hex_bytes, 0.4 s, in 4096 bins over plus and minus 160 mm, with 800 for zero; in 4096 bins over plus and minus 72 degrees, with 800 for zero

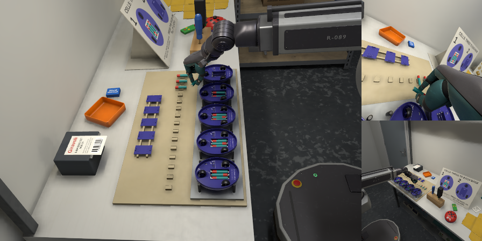R -16 691 911, 0 100 -1, -76 1 65, 0, tips 15 40 121, 16 62 122, 6 33 74, -8 30 67, -17 31 60. Base. Camera 778, -7 69 72, 100 10 0

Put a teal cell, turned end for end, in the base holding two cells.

6325AE823800807C43FFF8137F7801800800800800800800800800800800800800800800800
